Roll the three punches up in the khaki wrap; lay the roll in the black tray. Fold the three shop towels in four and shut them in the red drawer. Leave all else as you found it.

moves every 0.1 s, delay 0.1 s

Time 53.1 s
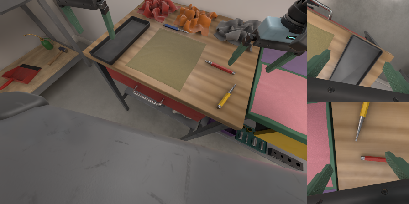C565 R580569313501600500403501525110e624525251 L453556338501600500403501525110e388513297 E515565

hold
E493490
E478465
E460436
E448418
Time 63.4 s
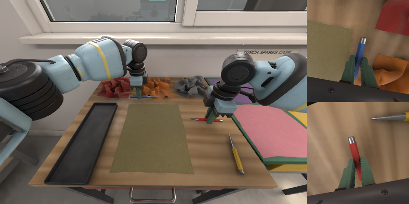C542 R556585315500600500492500400013e619539272 L484584351500600500501500600013e434532292 E500542

R499492499 L503498487
R498495499 L505500480
R498497498 L507500472
R497498497500499500500 L508499465e482492497
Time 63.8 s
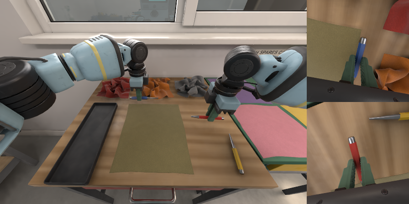C542 R555582315500600500492500400013e619538273 L486583344500600500501500600013e428531292 E500542

R496498496 L510499460
R494498495 L511500456500500500500
R494498494500499500500 L511500454
R493498494 L511499454e490495497
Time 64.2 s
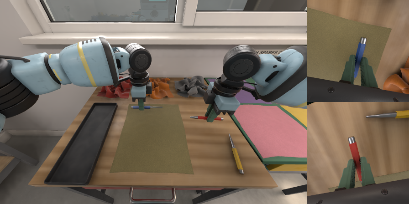C542 R553581313500600500493500400013e618537273 L490583326500600501501499600013e420529290 E500542

R493498494500499500500e498496501 L512499456e494494499
R493498493500498500500e498495501 L511500459e499495500
R492498493 L510500463e499496499
R491499493500499501500 L508500469e502497500
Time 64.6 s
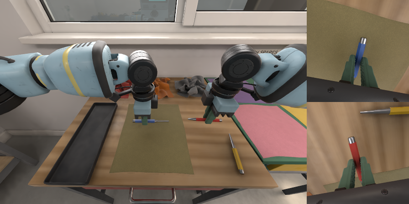C542 R550580310500600500495500400013e617536274 L495583308500600500501500600013e419526289 E500542

R491499493 L506500476e502498500
R492499493500499500500 L505503482e501499500
R492498494500498500500 L504506486
R493500494 L502511490
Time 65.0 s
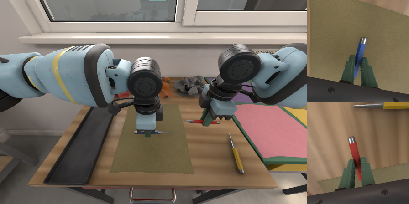C542 R547580307500600500497500400013e616535275 L497585298500600500501500600013e420526290 E500542

R494500494 L502512494
R494499495500499500500 L501509497
R494499496 L500507498
R495499496 L500506500
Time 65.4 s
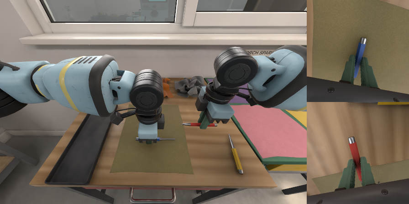C542 R544580305500600500499500400013e614536276 L498589295500600500501500600013e421529290 E500542

R497500497 L500505501
hold
hold
hold
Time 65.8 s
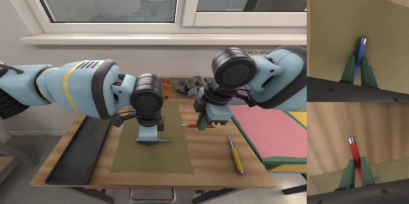C542 R543580304500600500499500400013e614536276 L498591296500600500501500600013e421530290 E500542

R500499500 L500499499500500500508
hold
L500500500500500500510
L500500500500500500509
R500500500
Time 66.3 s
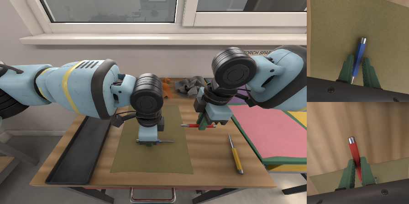C542 R543580304500600500499500400013e614535276 L498591295500600500501500600023e421530290 E500542

L500500500
hold
hold
R499500500 L499496500
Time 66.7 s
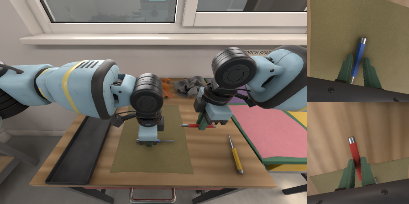C542 R543580304500600500499500400013e614536276 L498591295500600500501500600022e421530290 E500542

L499492500
R499500500 L498489500
R498500500 L498488500
R497500500 L497489500
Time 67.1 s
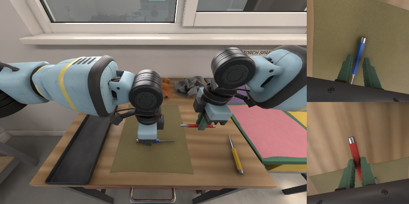C542 R542580304500600500499500400013e614536277 L497587295500600500501500600022e420528290 E500542

R497500500 L496490500500500500503
R494501500500499500500 L493492499
R489502499 L489493498
R483503499 L483494495
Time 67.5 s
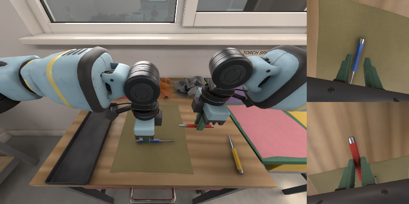C542 R540581304500600500500500400013e611536278 L495583295500600500501500600025e417526289 E500542

R478503499 L477494493500499500504
R473504498 L472495492e471495489
R469505498 L469495490e470495487
R467505498e471499515 L466495489e466497485
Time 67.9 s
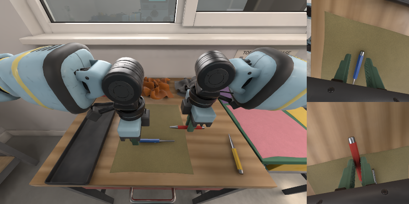C542 R530582303500600500500500400013e602536284 L484580292500600500500500600029e405524284 E500542

R466505498e471497513 L465495489500501500504
R465505498500500500500 L465496489
R467506498 L466497489499500500500
R470505499 L469497491
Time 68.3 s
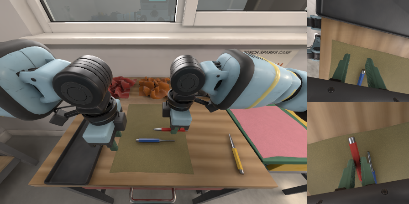C542 R515584302500600500500500400013e589536290 L469578287500600501501499600033e390524276 E500542

R473504499 L472498492500500500503
R479503498 L478498492
R484502499 L484498494
R491501500 L492499497
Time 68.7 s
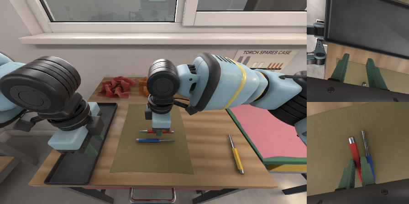C542 R504586302500600500500500400013e580537292 L458577284501600501501499600036e381526268 E500542

hold
L500500500
hold
hold
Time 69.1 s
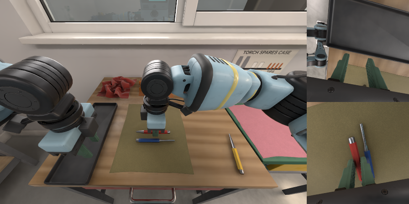C542 R503586302500600500500500400013e579537292 L456577283500600500501500600036e380526268 E500542

R500502500
R500504500
R500506500
R500506500
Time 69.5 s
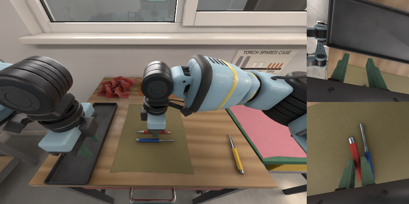C542 R503588302500600500500500400013e579538292 L456577283500600500501500600036e380526268 E500542

R501507500
R501507500
R500505501
R500504501
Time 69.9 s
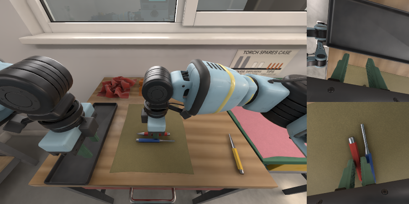C542 R503591302500600500500500400013e579540292 L456577283500600500501500600036e380526268 E500542

hold
hold
hold
R500500500500500500505
hold
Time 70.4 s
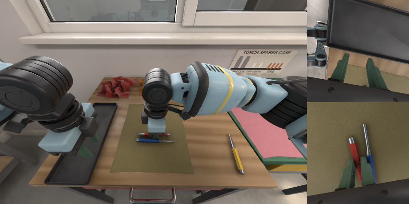C542 R503591302500600500500500400013e579540292 L456577283500600500501500600036e380526268 E500542

R500500500500500500510
R500500500500500500505
hold
hold
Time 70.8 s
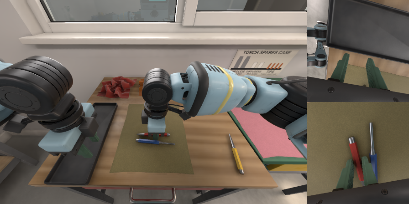C542 R503591302500600500500500400018e579540292 L456577283500600500501500600036e380526268 E500542

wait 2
R500496499500501500500
R500491499e499492500
R500488500500501500500e499490500
R500487500 Le500497499
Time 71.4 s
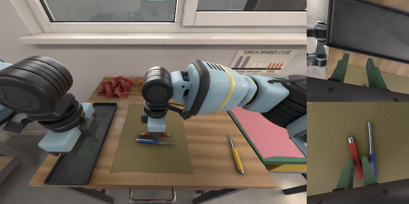C542 R503588302500600500498500400018e579537292 L456577283500600500501500600036e380526268 E500542

R501487500500501500500
R502488500500502500500
R502492500500503500500
R503495499500504500503
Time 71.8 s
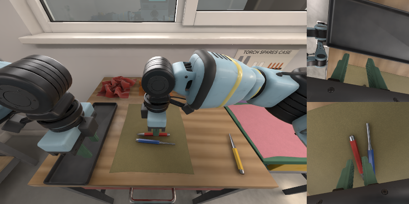C542 R503583302500600500496500400018e580534292 L456577283500600500501500600036e380525268 E500542

R508496498500506500500
R513496497500508500500
R518496495500511500500
R522497493500513500503
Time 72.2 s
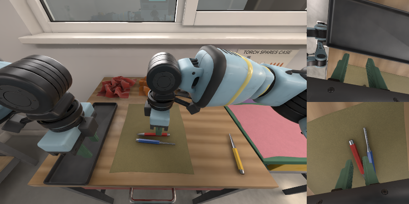C542 R507582301500600500486500401021e585534290 L456577283500600500501500600036e380525267 E500542

R525497492500515500500
R527497492499517500503
R529498492499518500500e526497489
R530498491500518500500e527496487
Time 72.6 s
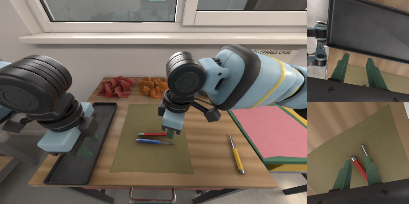C542 R519580297500600500463500407027e596533286 L456577283500600500501500600036e380525267 E500542

R530498491500519500500e530497485
R530499491499519500504
R529499491499518499500
R527499491500518499500
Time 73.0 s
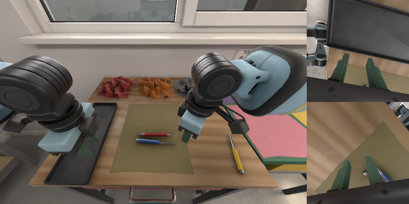C542 R532580293500600500438500422031e609533280 L456577283500600500501500600036e380525268 E500542

R525499492500517500500
R522499493499516500500
R519500494499516500500
R517501495500515500503
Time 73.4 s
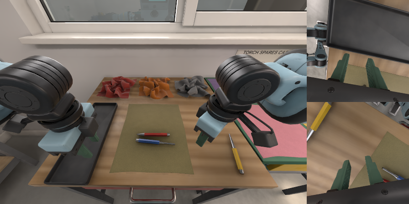C542 R542580290500600500420500440031e618533273 L456577283500600500501500600036e380525268 E500542

R517501495500515500500
R517501494500515500500
R517502494500515500500
R516503494500516500500e513498485
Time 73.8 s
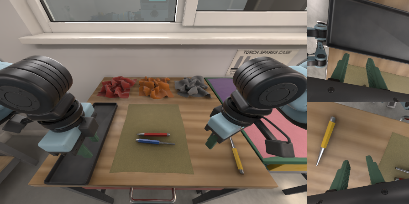C542 R551580287500600500407500463034e625534267 L456577283500600500501500600036e380525268 E500542

R516503495499516500500
R516502495499516500500
R515503495500516499500
R514504495500515499500
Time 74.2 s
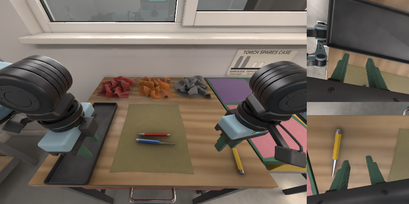C542 R557581285500600500401500484034e630534260 L456577283500600500501500600036e380525268 E500542

R514504495500514500500
R514503495500514500500
R512503496500513500500
R510503496500512500500
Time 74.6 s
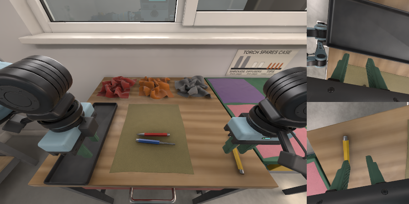C542 R563583283500600500400500505034e634536254 L456577283500600500501500600036e380525268 E500542

R509502497500510500500
R509502497500509500500
R507502498500508500500
R506501498500506500500
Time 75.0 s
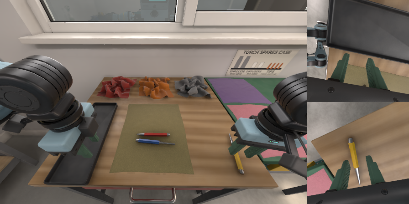C542 R567584282500600500402500521034e637537250 L456577283500600500501500600036e380525268 E500542

R503500499500503500500
hold
R500500500
hold
R500501500
R500503500
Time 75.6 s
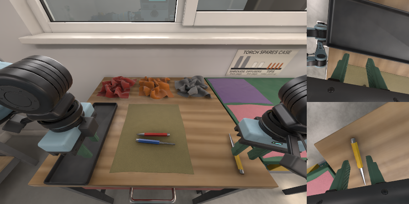C542 R568584281500600500403500525034e638537249 L456577283500600500501500600036e380525268 E500542

R500506500
R500509500
R500510500
R500510501500499500500
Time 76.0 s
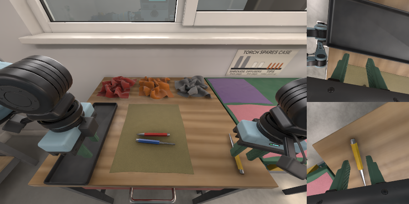C542 R568587281500600500403500525034e638538249 L456577283500600500501500600036e380525268 E500542

R500510501500499500497
R500509500
R500506500
R500503500
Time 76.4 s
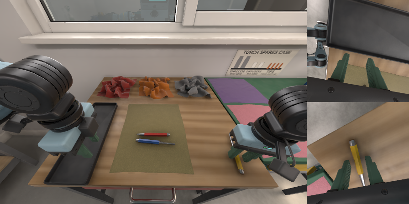C542 R568591282500600500403500524031e638540249 L456577283500600500501500600036e380525268 E500542

hold
hold
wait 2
R500500500500500500491
hold
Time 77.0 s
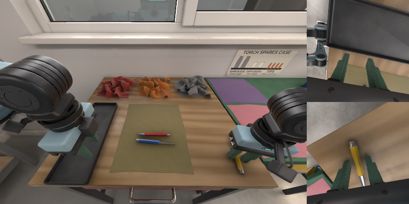C542 R568591282500600500403500524029e638540249 L456577283500600500501500600036e380525268 E500542

hold
hold
R500500500500500500487
hold
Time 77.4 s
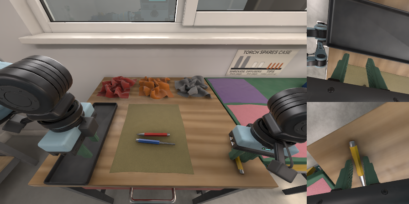C542 R568591282500600500403500524013e638540249 L456577283500600500501500600036e380525268 E500542

hold
hold
R500500500500500500493
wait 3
R500496501500499500500
R499492501500498500500e498493502
R499488500500497500500
R499486499500496500500
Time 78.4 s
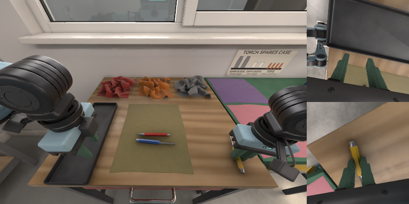C542 R568589282500600500402500522013e637538249 L456577283500600500501500600036e380525268 E500542

R498487500500495500500
R497490501500495500500
R496493501500494500500
R494494501500493500500
